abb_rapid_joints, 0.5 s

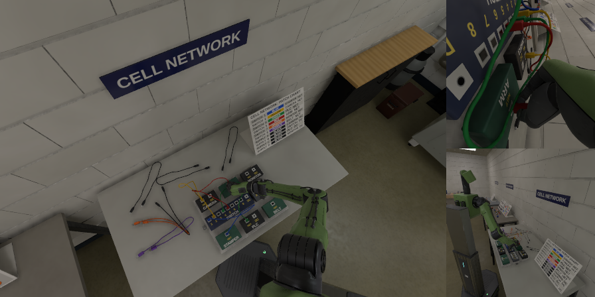R joints -34 41 76 20 -16, 313 -461 909, 57 -45 -68, 69 72 11, 0, tips 8 39 122, 15 61 127, 6 45 63, -10 43 56. Torso joints 934. Base. Camera 292 -127 2116, 9 -41 -91, -97 -26 2
MoveAbsJ [-33.5,41.5,76.0,20.1,-16.2], vmax, fine, tool0;
g_MoveTo 0.0;
Set_thumb [7.7,39.2,122.0];
Set_index [15.3,61.0,126.5];
Set_middle [6.5,44.9,62.5];
Set_ring [-10.0,43.2,55.5];
Set_torso [934.4];
Set_base [0.0,0.0,0.0];

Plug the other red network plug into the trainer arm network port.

MoveAbsJ [-33.7,41.6,74.7,20.5,-16.0], vmax, fine, tool0;
Set_thumb [19.0,68.6,107.9];
Set_index [22.7,23.4,106.7];
Set_ring [-9.9,42.8,56.0];
Set_torso [933.6];
